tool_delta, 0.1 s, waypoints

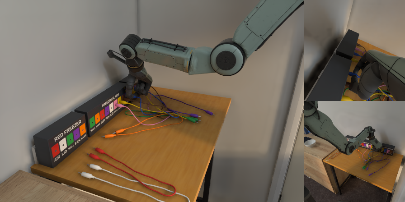R -80 449 1012, -25 96 -8, 54 21 82, 0, tips 22 43 128, 25 68 131, 8 54 75, -13 52 67. Camera 494, 0 41 91, 100 0 0

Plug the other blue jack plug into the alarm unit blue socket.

R503499501500500500501t504520489i505481488m500499502r500500501
